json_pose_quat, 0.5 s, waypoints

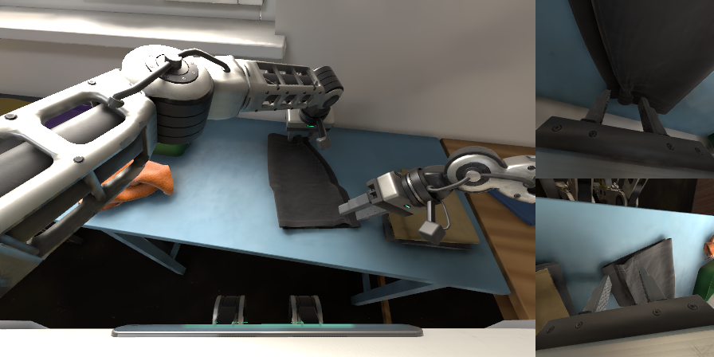R 317 -191 816, 6 56 -82, -3 83 56, 50. L 564 -97 811, 35 6 -94, -4 100 5, 50. Base. Head 0 54. Camera 113 0 1229, 58 0 -81, 0 -100 0
{"right": {"position": [0.317, -0.191, 0.816], "rotation": [0.035, -0.007, 0.955, 0.294], "gripper": 0.050}, "left": {"position": [0.564, -0.097, 0.811], "rotation": [0.178, -0.015, 0.984, 0.027], "gripper": 0.050}, "base": [0.000, 0.000, 0.000], "head": [-0.001, 0.949]}

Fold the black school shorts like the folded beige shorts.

{"right": {"position": [0.317, -0.217, 0.838], "rotation": [0.035, -0.008, 0.962, 0.272]}, "left": {"position": [0.562, -0.110, 0.831], "rotation": [0.187, -0.022, 0.982, -0.010]}}
